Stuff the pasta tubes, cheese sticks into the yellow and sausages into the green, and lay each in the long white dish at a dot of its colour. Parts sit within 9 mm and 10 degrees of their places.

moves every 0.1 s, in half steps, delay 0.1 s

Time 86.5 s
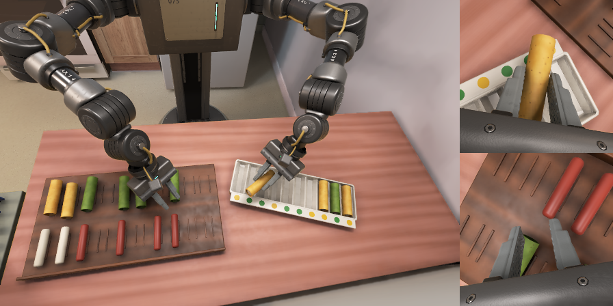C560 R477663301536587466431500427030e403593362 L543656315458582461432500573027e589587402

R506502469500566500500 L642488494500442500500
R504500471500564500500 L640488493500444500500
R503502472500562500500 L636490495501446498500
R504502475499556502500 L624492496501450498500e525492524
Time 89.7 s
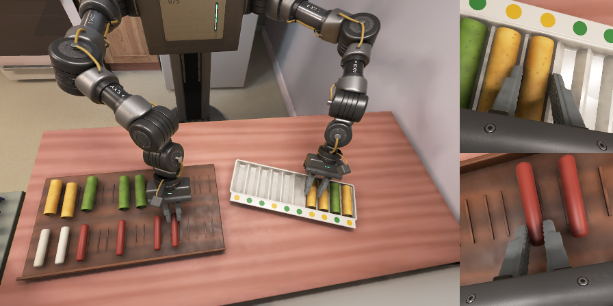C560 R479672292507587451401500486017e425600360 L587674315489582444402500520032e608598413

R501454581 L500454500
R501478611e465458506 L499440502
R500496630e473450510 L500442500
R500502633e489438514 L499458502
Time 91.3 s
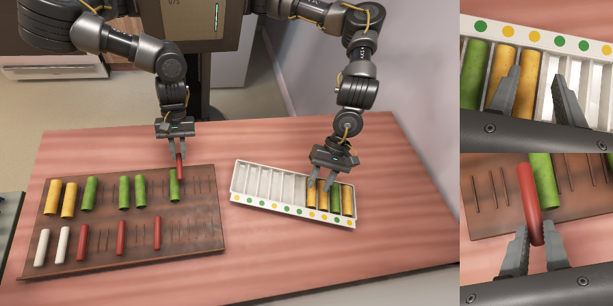C560 R478665339507587450401500485017e420576366 L585661315485582444403500526041e608591414

R464522568e510474510 L448490503500536500500
R470540553e522496504 L445490503500536500500
R484548531502502501500 L446492505500536500500
R493540510 L446492502500536500500
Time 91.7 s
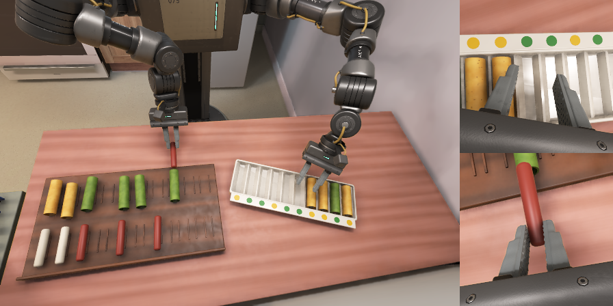C560 R472670350508586450401500485017e421572367 L575659316473582449412500547041e606590412

R499524492 L445490503500536500500
R502510481 L444488505500538500500
R506500469 L445488506500538500500
R506500459e479518492 L446490505500538500500
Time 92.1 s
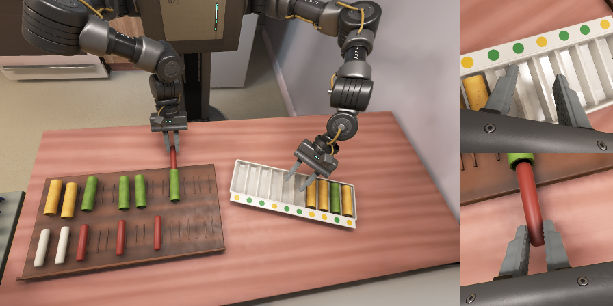C560 R471674349507587451401500486017e422577366 L565658317462582457426500567041e602589410

R507500450e474520491 L449490504500536500500
R507500448 L446490505500536500500
R507498448 L448490506500536500500
R506498452 L448488506500536500500
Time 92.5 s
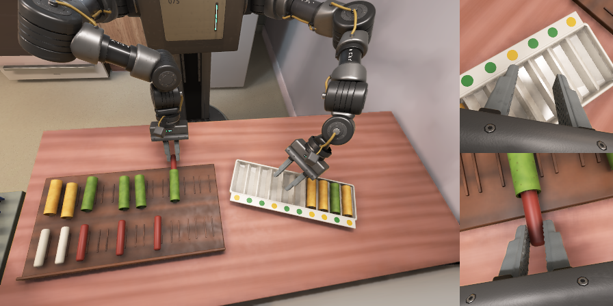C560 R473674340507587451401500486017e419580364 L555656317453582467444500583041e596588405

R506498462 L448488506500538500500
R504496471 L448490506500538500500
R502482484 L448490506500536500500
R502464494500498500500 L450490507500536500500
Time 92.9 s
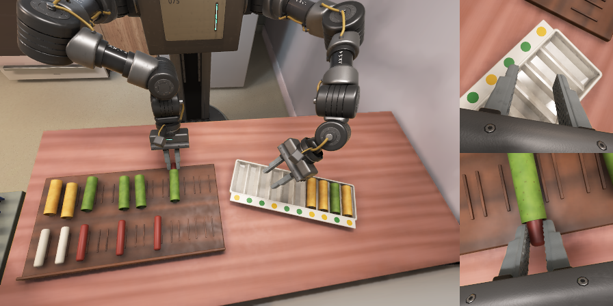C560 R474674333507587451401500486017e417582364 L545654318446582480466500594041e587586401

R510442497498490499500 L450490507500536500500
R519430494498480499500 L451490508500536500500
R536448485500460500500 L458492506500530500500
R553472480500444500500e476496502 L468494503500524500500
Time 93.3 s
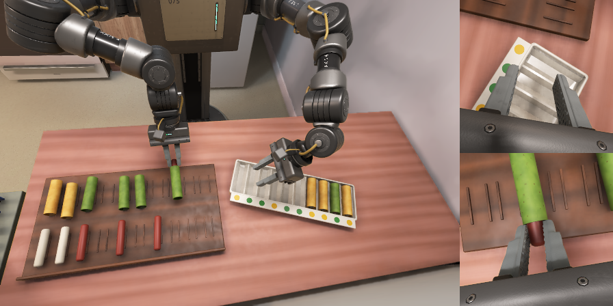C560 R476663332511587451402500478017e415576365 L536652320443582493488500599041e576586396

R561492476500434500500e478512496 L483498502
R564494475498432499500
R564496478500430500500
R563496480500432500500 L500498500
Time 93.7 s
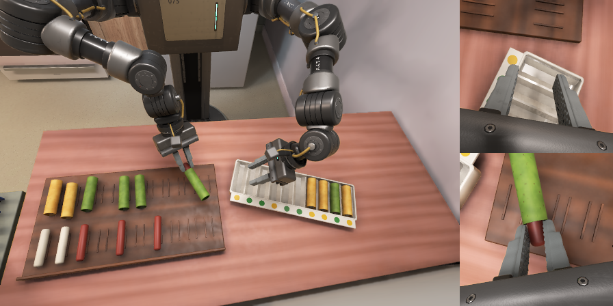C560 R487661327530587460420500440017e411577365 L533652320443582498496500600041e571586394

R563496480498432499500
R560496480500432497500
R560496480500430497500
R560494480500432500500
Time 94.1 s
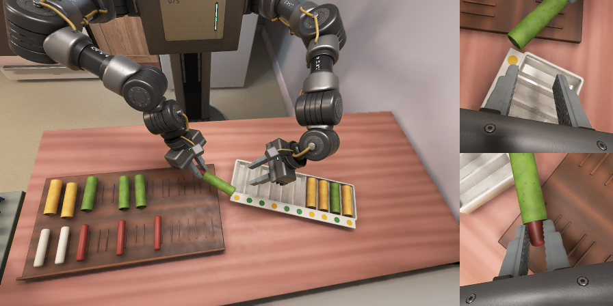C560 R499661323544587477454500411017e413581364 L532651320443582497496500600041e571586394

R556496482498434499500
R552494484498440499500
R538496486498452499500
R526496492500468500500
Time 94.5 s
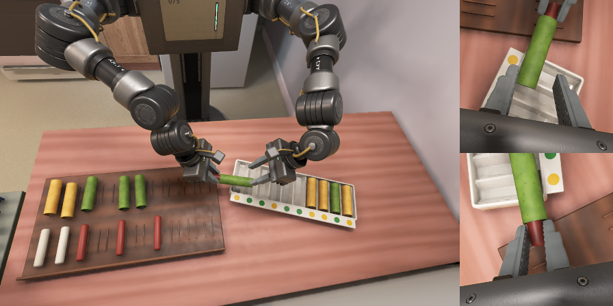C560 R509660320550587497494500400017e424584363 L533652320443582497496500600041e571586394

hold
hold
R498500499498500499500
hold
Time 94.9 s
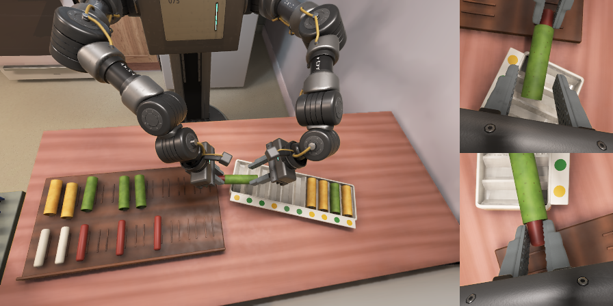C560 R512659319550587502504500400017e431585364 L533651320443582497496500600041e571586394

R500500500
L497504500
L490510500
L477522500
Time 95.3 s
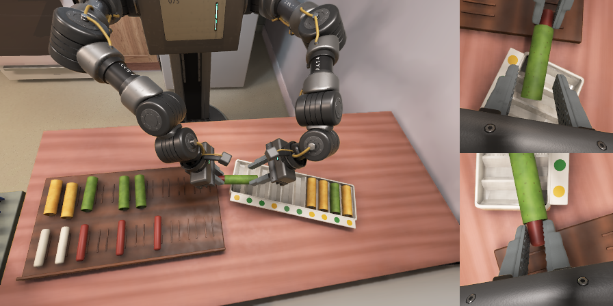C560 R512660319550586502504500400017e431585364 L532652320443582497496500600041e571586394

L466534499
L464538498
L470532500
R500500500 L482522501
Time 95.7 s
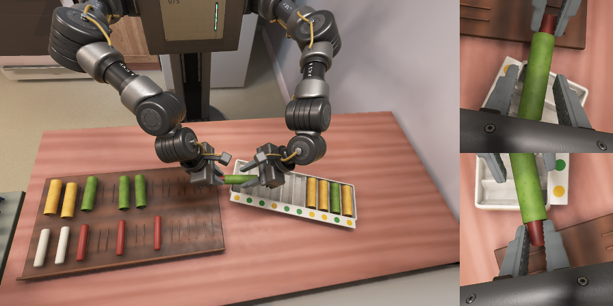C560 R512660319550586502504500400017e431585364 L526658319443582498496500600041e569589392

L492512501
L497506500500500500483
hold
hold
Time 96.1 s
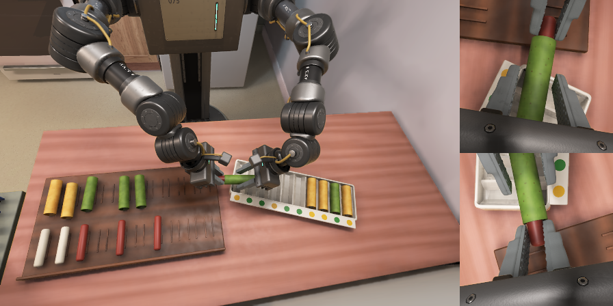C560 R512660319550586502504500400017e431585364 L525660319443582497496500600031e568591392

hold
hold
hold
R500500500502500501513
hold
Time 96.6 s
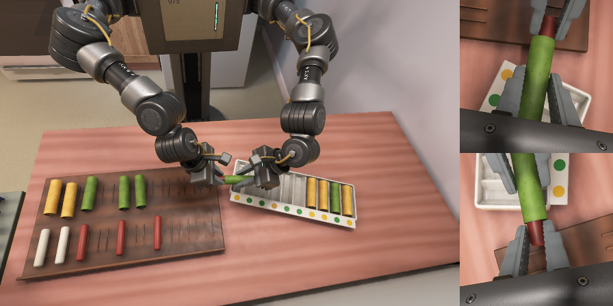C560 R512660319550586502504500400017e431585364 L525660319443582498496500600027e568591392

hold
hold
R492502501
R480508500
